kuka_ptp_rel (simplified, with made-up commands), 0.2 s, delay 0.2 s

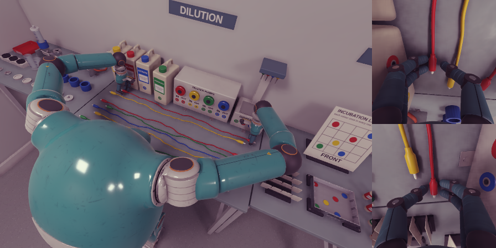R joints 76 74 -73 79 85 -78 25, 527 -446 18, 3 -14 -99, 100 -2 3, 22, tips 0 -21 145, 12 19 146, -12 19 147. L joints 76 69 -68 85 81 -82 33, 533 372 18, 6 12 -99, -100 1 -6, 23, tips 0 21 145, 12 -19 147, -12 -19 147. Torso joints 470. Base. Camera -150 -293 784, 61 20 -76, 41 -91 8

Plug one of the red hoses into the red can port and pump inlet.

R: PTP_REL {A1 -0.05, A2 -0.15, A3 -0.02, A4 0.00, A5 -0.09, A6 0.05, A7 0.15}
R: GRIP(12.3)
R: SET_thumb({thumb_x 0.0, thumb_y 1.0, thumb_z 0.0})
R: SET_index({index_x 0.0, index_y -1.0, index_z 0.0})
L: PTP_REL {A1 0.00, A2 -0.04, A3 0.00, A4 -0.08, A5 0.00, A6 0.00, A7 -0.04}
L: GRIP(13.1)
L: SET_thumb({thumb_x 0.0, thumb_y -0.9, thumb_z 0.0})
